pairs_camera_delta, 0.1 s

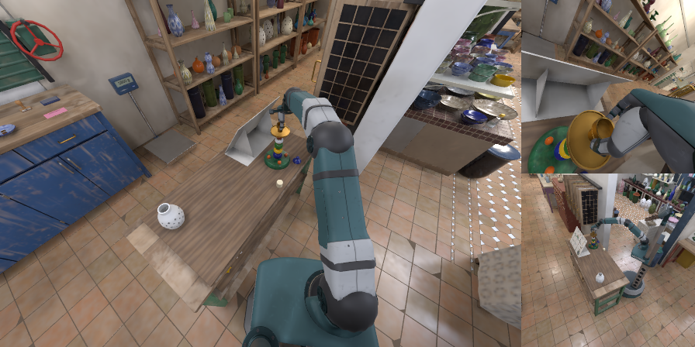R 105 -258 911, 0 62 79, -9 -78 62, 27, tips 18 18 124, 14 75 125, 6 44 70. Base. Head 7 52. Camera 847, 0 -62 -79

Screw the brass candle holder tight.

position x=+1 y=+0 z=+0 rotation rx=-0.2 ry=+0.1 rz=+0.1 grip=+3 thumb thumb_x=-10 thumb_y=-2 thumb_z=+0 index index_x=+8 index_y=+1 index_z=+0 middle middle_x=+0 middle_y=+0 middle_z=-1 | base forward=+0 left=+0 turn_left=+0.0
